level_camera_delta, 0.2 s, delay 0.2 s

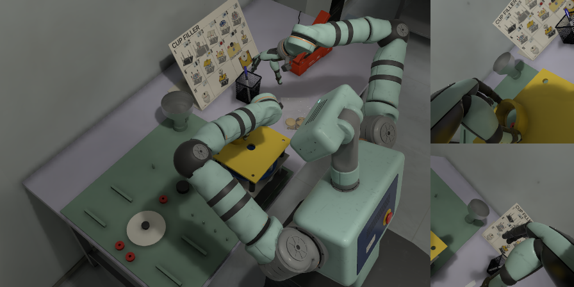R 152 898 1005, 0 100 0, -78 0 62, 81, tips 13 -10 103, 18 89 104, 3 90 105. L 58 1009 863, -1 100 0, 79 1 -61, 32, tips 11 -8 104, 11 -69 105, 5 -38 52. Base. Camera 1993, -1 78 63, 100 1 0

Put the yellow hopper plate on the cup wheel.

R499500500 L501503499500500499485t502466491i505533491m500500500 B500500500
